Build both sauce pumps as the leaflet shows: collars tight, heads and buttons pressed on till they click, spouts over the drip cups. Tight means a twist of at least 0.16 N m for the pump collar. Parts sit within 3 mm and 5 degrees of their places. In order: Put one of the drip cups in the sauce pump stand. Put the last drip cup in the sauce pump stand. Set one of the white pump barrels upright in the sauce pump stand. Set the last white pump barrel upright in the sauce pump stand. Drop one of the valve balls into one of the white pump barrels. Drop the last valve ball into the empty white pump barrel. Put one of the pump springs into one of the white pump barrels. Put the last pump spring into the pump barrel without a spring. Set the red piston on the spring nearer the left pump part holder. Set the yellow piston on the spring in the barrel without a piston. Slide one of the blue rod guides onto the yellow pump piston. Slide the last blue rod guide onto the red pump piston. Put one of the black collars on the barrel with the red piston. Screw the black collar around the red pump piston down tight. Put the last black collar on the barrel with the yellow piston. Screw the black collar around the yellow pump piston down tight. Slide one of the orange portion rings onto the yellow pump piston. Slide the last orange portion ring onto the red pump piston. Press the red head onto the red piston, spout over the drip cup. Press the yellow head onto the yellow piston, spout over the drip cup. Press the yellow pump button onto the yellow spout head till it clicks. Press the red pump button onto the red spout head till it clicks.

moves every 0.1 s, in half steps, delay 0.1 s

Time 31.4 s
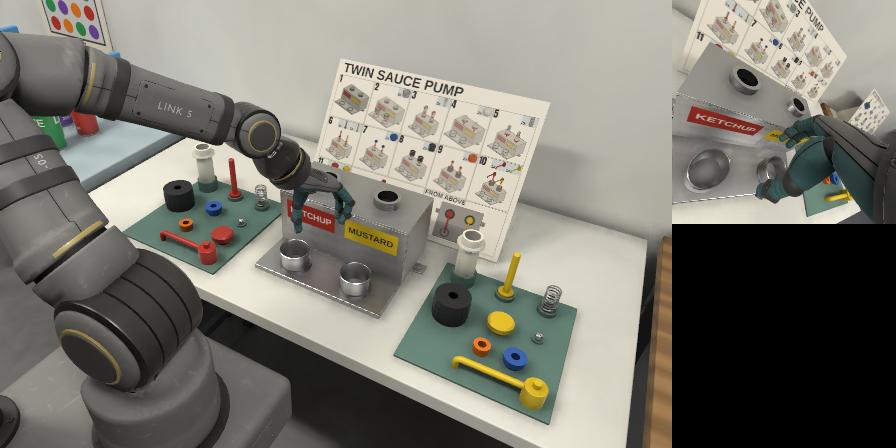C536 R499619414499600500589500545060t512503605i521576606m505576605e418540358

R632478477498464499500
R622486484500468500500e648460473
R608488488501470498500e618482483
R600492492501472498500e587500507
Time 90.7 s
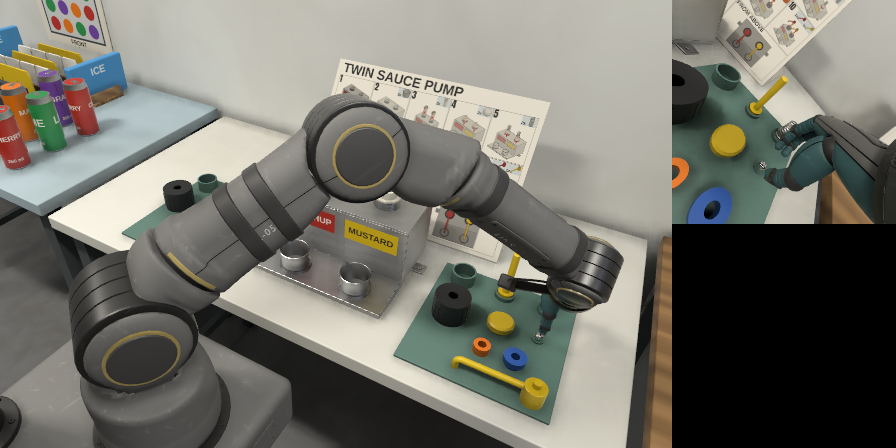C536 R583640381500600500549500587026t512520604i520559606m506559605e505554354

hold
hold
R498524499
R498544499e512520505
R498556499502500501500e516528506
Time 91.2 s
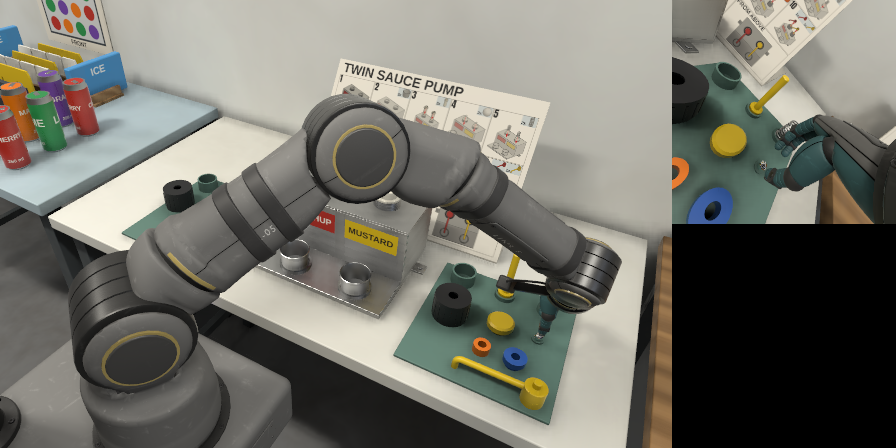C536 R583642381500600500549500587026t512520604i520559606m506559605e505554354

R500546500e513524503
R500528500
hold
hold
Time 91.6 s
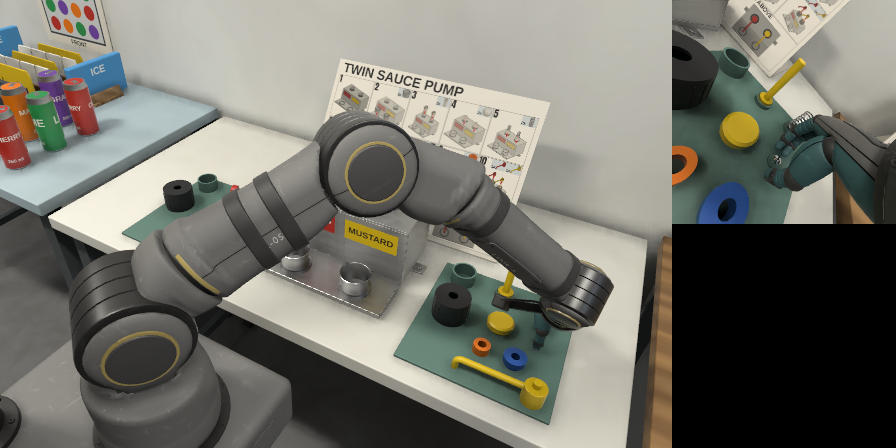C536 R582649381500600500549500587026t512520604i520559606m506559605e507558355

hold
Rt500503500i500496500m500497500
Rt500505500i500494500m500495500
Rt500505500i500494500m500495500
Rt500504500i500493500m500495500
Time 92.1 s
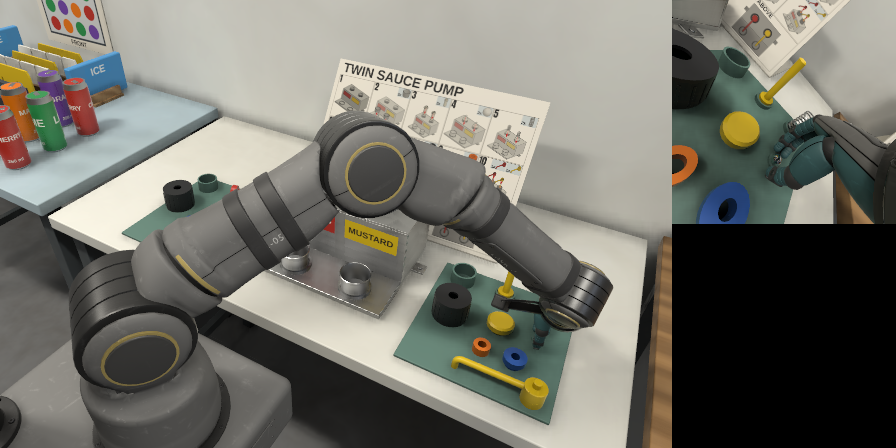C536 R582649381500600500549500587019t512523604i520555606m506555605e508559355

Rt500504500i500494500m500495500
Rt500504500i500493499m500495500
Rt500504500i500499499m500495500
Rt500500499i500497499m500499499
